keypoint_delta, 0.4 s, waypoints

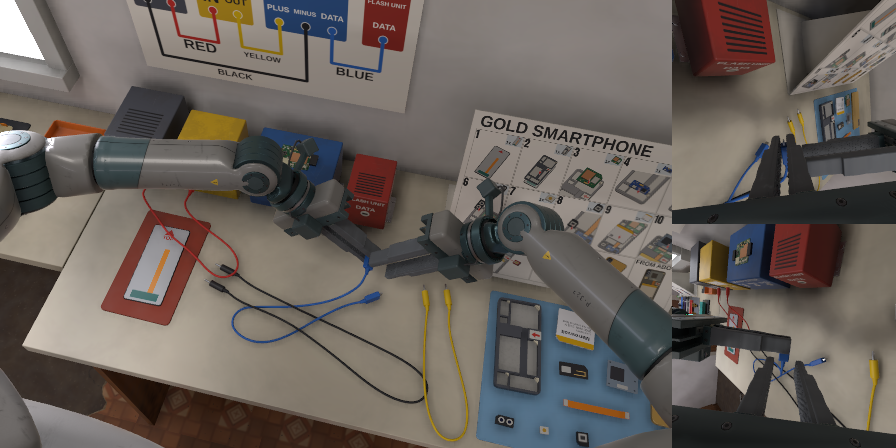R 101 864 465, -69 71 16, 69 71 -16, 30. L 77 886 499, 68 71 -16, 69 -70 -16, 9. Base. Camera 985, 2 85 53, 100 -2 0

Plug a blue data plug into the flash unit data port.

R480519505499500498499500498 L499501500496504502508492499 B500500500
